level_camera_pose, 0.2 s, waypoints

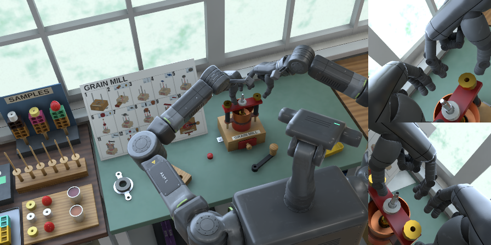R 183 1186 1122, -18 98 -9, -70 -7 71, 46, tips 15 16 125, 23 78 125, 6 78 125, -10 40 65, -21 39 59. L 107 1185 1104, 20 98 2, -24 7 -97, 47, tips 15 -16 124, 24 -77 126, 6 -78 126, -10 -40 66, -21 -40 60. Base. Camera 1387, -5 77 64, 100 7 0
R546797531482598491430493571046t500500500i500500500m500500500r500500500l500500500 L527796526520598502476507403047t500500500i500500500m500500500r500500500l500500500 B500500500

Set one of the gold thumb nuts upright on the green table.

R545796531481598492430493571046 L526796527520598502476507403046
